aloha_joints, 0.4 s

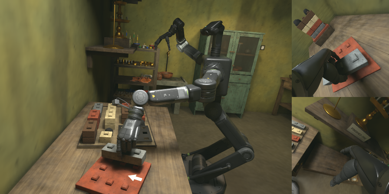R joints 118 42 -63 109 -92 111 -115, 406 -162 1240, 0 0 -100, 100 0 0, 96, tips 15 -12 123, 21 106 124, 4 106 125, -13 107 122, -28 104 102. L joints 60 79 -62 56 53 -67 71, 388 787 876, 0 0 -100, -8 -100 0, 34, tips 15 -12 125, 15 -78 126, 6 -45 63, -10 -43 56, -22 -42 51. Torso joints 272. Base. Camera 193 1401 1324, 19 -93 -31, -97 -22 8
[1.043, 1.381, -1.084, 0.984, 0.924, -1.166, 1.237, 0.36, 0.015, -0.012, 0.125, 0.015, -0.078, 0.126, 0.006, -0.045, 0.063, -0.010, -0.043, 0.056, -0.022, -0.042, 0.051, 2.063, 0.729, -1.096, 1.907, -1.613, 1.935, -2.008, 1.00, 0.015, -0.012, 0.123, 0.021, 0.106, 0.124, 0.004, 0.106, 0.125, -0.013, 0.107, 0.122, -0.028, 0.104, 0.102, 0.272, 0.000, 0.000, 0.000]

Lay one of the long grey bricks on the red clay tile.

[1.043, 1.386, -1.082, 0.997, 0.923, -1.172, 1.242, 0.20, 0.017, -0.035, 0.121, 0.017, -0.055, 0.121, 0.006, -0.045, 0.062, -0.010, -0.043, 0.056, -0.021, -0.042, 0.051, 2.063, 0.730, -1.096, 1.908, -1.613, 1.935, -2.008, 1.00, 0.015, -0.012, 0.123, 0.021, 0.106, 0.124, 0.004, 0.106, 0.125, -0.013, 0.107, 0.122, -0.028, 0.104, 0.102, 0.272, 0.000, 0.000, 0.000]
